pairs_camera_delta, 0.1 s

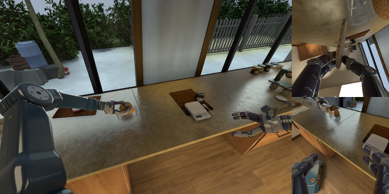R 425 130 571, -69 20 69, 53 -52 67, 105, tips 0 -62 145, 12 60 146, -12 60 146. L -117 77 780, 91 16 38, -8 -83 55, 1, tips 0 10 145, 12 -8 147, -12 -9 146. Camera 682, -1 -80 -60

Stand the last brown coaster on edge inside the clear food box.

R: position x=+0 y=+0 z=+0 grip=+1 thumb thumb_x=+0 thumb_y=+0 thumb_z=-1 index index_x=+0 index_y=+0 index_z=+0 middle middle_x=+0 middle_y=+0 middle_z=+0 | L: position x=-28 y=-34 z=+24 rotation rx=-11.9 ry=-6.7 rz=+2.2 grip=-1 thumb thumb_x=+0 thumb_y=-10 thumb_z=-4 index index_x=+0 index_y=+8 index_z=-3 middle middle_x=+0 middle_y=+7 middle_z=-3
